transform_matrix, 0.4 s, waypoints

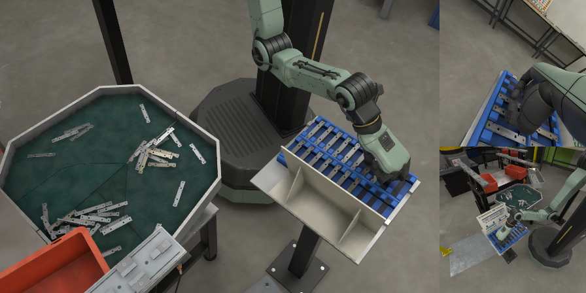R -3 600 86, -4 3 -100, -27 96 4, 0, tips 22 42 128, 25 69 131, 8 54 76, -14 52 67. Base. Camera 620 923 1010, -26 -52 -81, -89 45 -1
matrix: -0.962 -0.269 -0.038 -0.003 -0.270 0.962 0.026 0.600 0.029 0.035 -0.999 0.086; gripper: 0.000; thumb: 0.022 0.042 0.128; index: 0.025 0.069 0.131; middle: 0.008 0.054 0.076; ring: -0.014 0.052 0.067
base: 0.000 0.000 0.000

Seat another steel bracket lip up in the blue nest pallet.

matrix: -0.962 -0.271 -0.039 -0.003 -0.272 0.962 0.028 0.600 0.030 0.037 -0.999 0.085; gripper: 0.008; thumb: 0.023 0.036 0.129; index: 0.025 0.073 0.131; ring: -0.014 0.051 0.067
